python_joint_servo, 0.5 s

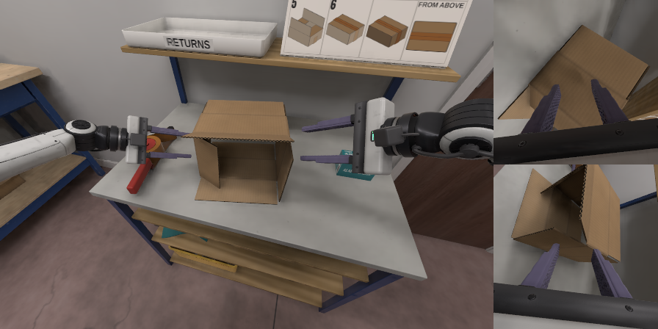R joints 86 67 -85 124 -105 39 -40, 513 -126 1001, 56 59 -58, 72 -1 69, 59. L joints 71 57 -86 73 153 -46 42, 610 220 900, 40 -82 -42, 71 -2 70, 56. Torso joints 324. Base. Head 3 46. Camera 150 4 1295, 70 4 -72, 5 -100 0
right.servo_j([1.506, 1.173, -1.488, 2.170, -1.825, 0.673, -0.705])
right.gripper.move(0.059)
left.servo_j([1.232, 1.000, -1.502, 1.271, 2.675, -0.805, 0.739])
left.gripper.move(0.056)
torso.move(0.324)
base.move(0.000, 0.000, 0.000)
head.move(0.051, 0.798)

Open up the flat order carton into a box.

right.servo_j([1.128, 1.002, -1.334, 1.667, -1.126, 0.498, -1.717])
right.gripper.move(0.056)
left.servo_j([1.230, 1.000, -1.503, 1.271, 2.675, -0.803, 0.736])
torso.move(0.325)
